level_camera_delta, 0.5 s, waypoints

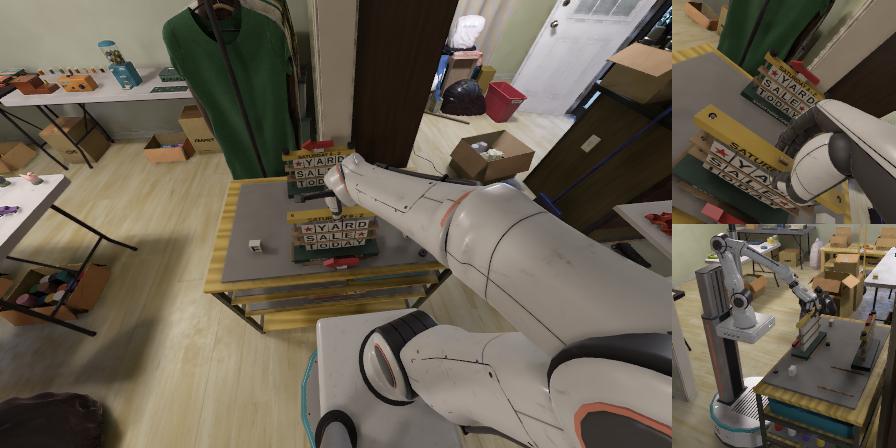R -2 553 467, 1 100 2, -13 -2 99, 26, tips 21 43 176, 33 91 178, 9 91 178, -14 61 79, -31 60 72. Base. Head -6 53. Camera 798, 0 80 60, 100 0 0

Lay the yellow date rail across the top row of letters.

R500504500500500500485t502533488i498483495m499482493r500500500l501500500 B500500500
